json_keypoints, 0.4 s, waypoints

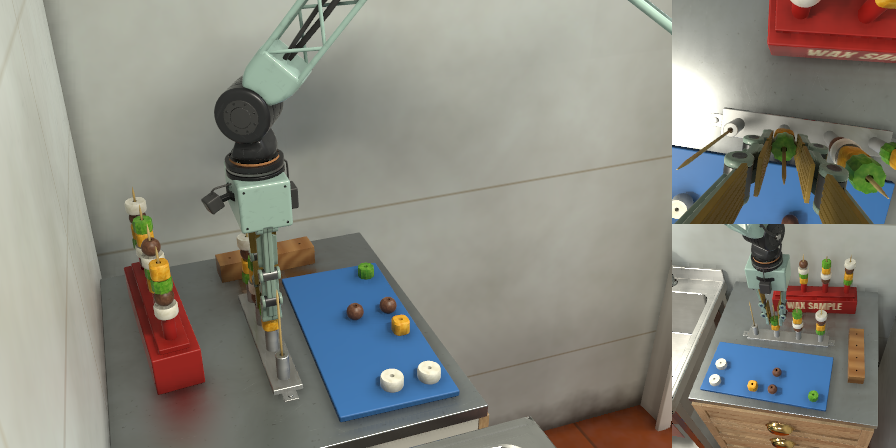R 437 751 1005, 0 -1 -100, 100 1 0, 30. Camera -581 931 1689, 85 -25 -47, -30 -95 -3
{"arm": {"points": [437.4, 751.7, 1125.3, 412.1, 750.9, 1005.4, 462.4, 751.2, 1005.3]}}

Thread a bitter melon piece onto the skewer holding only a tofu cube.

{"arm": {"points": [437.1, 751.5, 1123.3, 406.5, 751.0, 1003.3, 468.0, 751.0, 1003.4]}}
